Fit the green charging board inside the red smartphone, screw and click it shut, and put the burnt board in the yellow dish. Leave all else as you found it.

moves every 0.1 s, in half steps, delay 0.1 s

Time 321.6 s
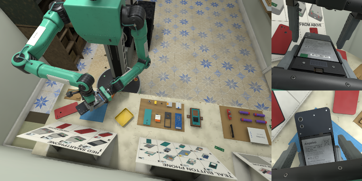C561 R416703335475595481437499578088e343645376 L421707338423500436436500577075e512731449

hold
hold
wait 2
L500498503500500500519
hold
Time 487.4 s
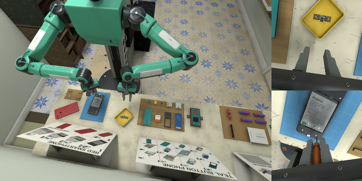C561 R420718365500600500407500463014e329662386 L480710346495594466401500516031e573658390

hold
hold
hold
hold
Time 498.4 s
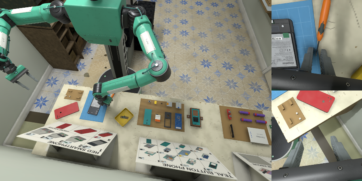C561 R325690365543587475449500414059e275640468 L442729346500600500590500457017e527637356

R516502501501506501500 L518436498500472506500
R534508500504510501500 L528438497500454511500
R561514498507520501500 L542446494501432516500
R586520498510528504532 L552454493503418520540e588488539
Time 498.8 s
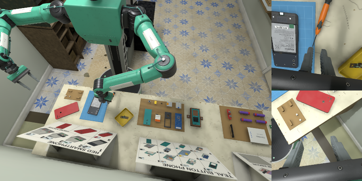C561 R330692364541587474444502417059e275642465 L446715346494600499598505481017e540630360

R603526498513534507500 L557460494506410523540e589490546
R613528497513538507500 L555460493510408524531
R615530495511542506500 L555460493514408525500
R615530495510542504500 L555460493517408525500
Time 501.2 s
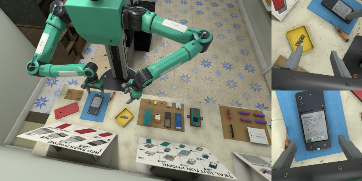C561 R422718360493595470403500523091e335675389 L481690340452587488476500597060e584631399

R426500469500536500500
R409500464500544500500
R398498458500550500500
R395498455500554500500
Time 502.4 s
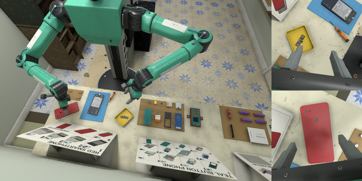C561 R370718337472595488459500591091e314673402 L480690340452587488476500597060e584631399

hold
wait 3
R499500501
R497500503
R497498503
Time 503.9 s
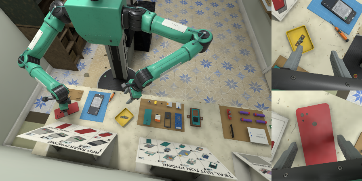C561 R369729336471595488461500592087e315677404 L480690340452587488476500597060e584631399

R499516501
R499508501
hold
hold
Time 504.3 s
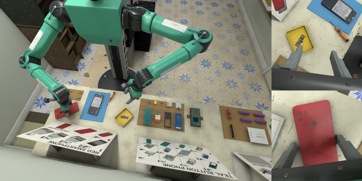C561 R368731336472595488461500592087e315678405 L480690340452587488476500597060e584631399

hold
R499498501500500500472
hold
hold
hold
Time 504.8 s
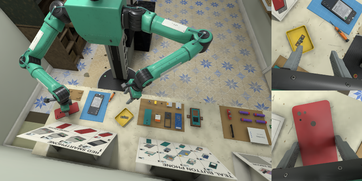C561 R368731336472595488461500592077e315678405 L481690340452587488476500597060e584631399

R500494503
R500486503
R507476504499496501500
R518466507499490501500
R542466511500478500500e510484482
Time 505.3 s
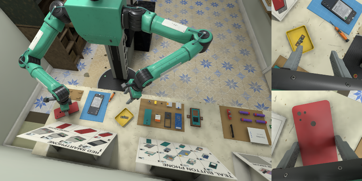C561 R370728336472595487459500591077e315677404 L480690340452587488476500597060e584631399

R568474517500464500500
R592486521500452500500
R606496526500444500500
R612498526500440500500
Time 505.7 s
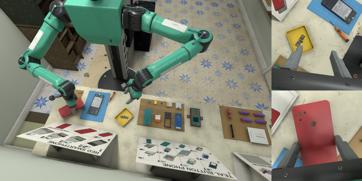C561 R383724339476595481439500579077e318675400 L481690340452587488476500597060e584631399

R615498526499438499500
R609498526500442497500
R599500525500448497500
R578500521500458500500
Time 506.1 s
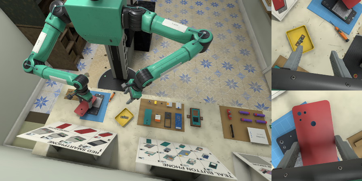C561 R407724344486595472411500545077e328676393 L481690340452587488476500597060e584631399

R552498512500472500500
R527498507499484499500
R510498504
hold
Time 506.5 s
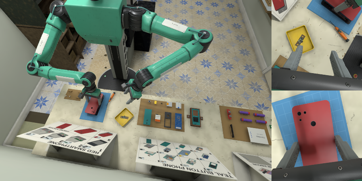C561 R420724347493595470403500524077e335676390 L481690340452587488476500597060e584631399

hold
hold
R497506503501500496500
R496514501501500490500
R496518501501500487500
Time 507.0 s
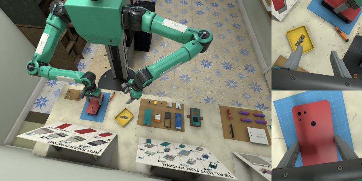C561 R420725347495595470403502523077e333677391 L481690340452587488476500597060e584631399

R497518503503500489500
R500512503501500493500
R500506503
R504502504
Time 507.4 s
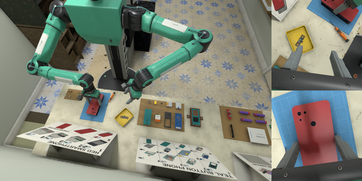C561 R420728347501596472403508523077e331679393 L480690340452587488476500597060e584631399

R506500506
R506498506
R503500506
R503500506500500503500
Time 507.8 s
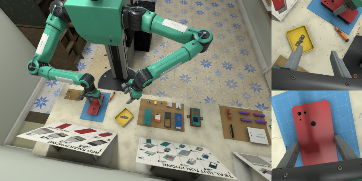C561 R421729348501596471403508523077e332680393 L481690340452587488476500597060e584631399

R503500506500500506500
R501500504501500507500
R501502504499500507500
R501500504500500506500
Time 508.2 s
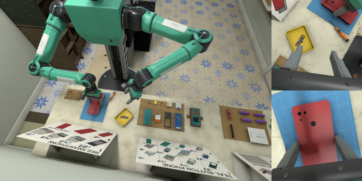C561 R421729348498596472403505523077e334680392 L481690340452587488476500597060e584631399

R500500503499500504500
hold
hold
R500498503
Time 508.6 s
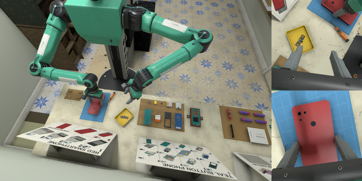C561 R422730349494595471403501523077e336679391 L481690340452587488476500597060e584631399

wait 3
R500502503
R499504501
R499506501
R499508501
R499510501e499498499
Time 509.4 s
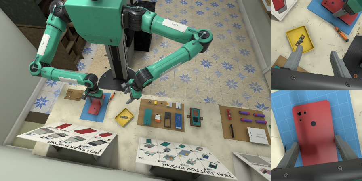C561 R422730349494595470403501523077e336680391 L481690340452587488476500597060e584631399

R500508503501500499500
hold
hold
R500502503
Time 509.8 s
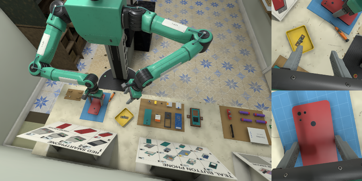C561 R422730349493595471403500523077e337679390 L481690340452587488476500597060e584631399

R500498503
R500494503
R500490503
hold
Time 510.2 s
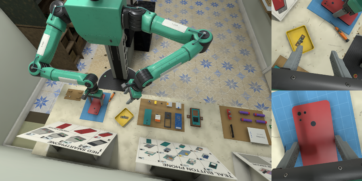C561 R422730349494596471403501523077e336679390 L481690340452587488476500597060e584631399

hold
hold
R499500501
R499502501
R499502501
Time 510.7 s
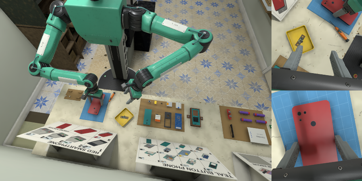C561 R422730348494596471403501523077e336679390 L481690340452587488476500597060e584631399

R499502501
hold
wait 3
R497500503
hold
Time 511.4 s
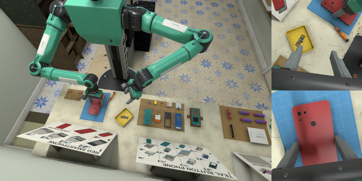C561 R422730348494595471403501523077e336679390 L481690340452587488476500597060e584631399

hold
R497500503501500499515
hold
hold
hold
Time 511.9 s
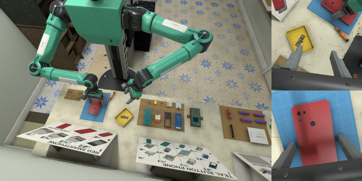C561 R421731349494596471403501523092e336679391 L481690340452587488476500597060e584631399

R500494503
R499486501
R497470503
R492454506499498501500
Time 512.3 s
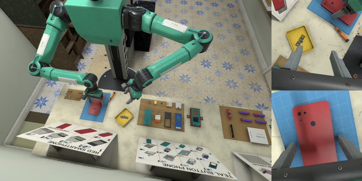C561 R421728349495596471403501523092e335678390 L481690340452587488476500597060e584631399

R479440510
R463428514499496501500
R446422523497492500500
R431422530497490500500
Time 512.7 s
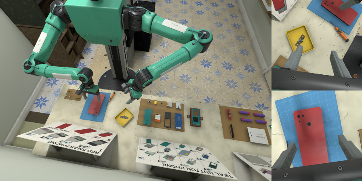C561 R415713351495595470402501520092e328671391 L481690340452587488476500597060e584631399

R421424534499488501500
R420424533497488503500
R424430532497490503500
R432440529499490501500
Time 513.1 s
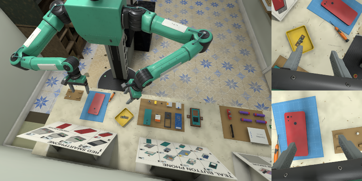C561 R398697358497594467401501512092e312662398 L480690340452587488476500597060e584631399

R446454523499492501500
R463468514499496501500
R480482509
R493492504500498500500
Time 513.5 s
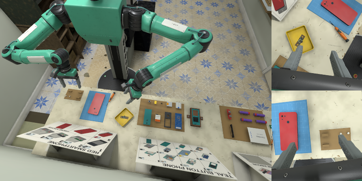C561 R390690361498594466400500508092e305658403 L480690340452587488476500597060e584631399

hold
R500500503500500500500
hold
R499498501
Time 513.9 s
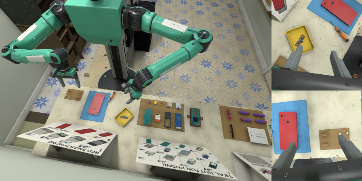C561 R390690361498594466400500507092e304657404 L480690340452587488476500597060e584631399

R499498501
hold
hold
hold
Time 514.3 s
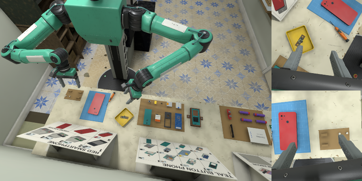C561 R390690361498594466400500507092e304657404 L480690340452587488476500597060e584631399

hold
hold
hold
hold
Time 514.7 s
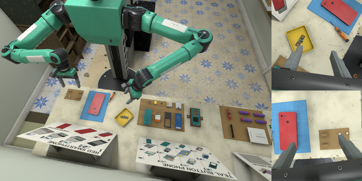C561 R390690361498594466400500507092e304657404 L480690340452587488476500597060e584631399

done
